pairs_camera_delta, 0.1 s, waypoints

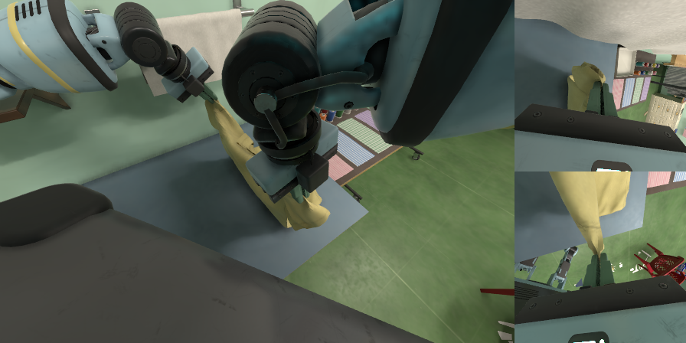R 75 38 297, 29 57 77, 79 -60 15, 4. L -132 -215 497, 34 11 93, 78 -58 -22, 3. Base. Head 20 52. Camera 519, 0 -62 -78

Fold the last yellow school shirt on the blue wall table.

R: position x=-3 y=-1 z=+0 rotation rx=-0.3 ry=+0.3 rz=+0.0 grip=+3 | L: position x=-3 y=+0 z=+2 rotation rx=-0.2 ry=+0.0 rz=-0.5 grip=-3 | base forward=+0 left=+0 turn_left=-0.1 | head pan=-0.1 tilt=-0.1
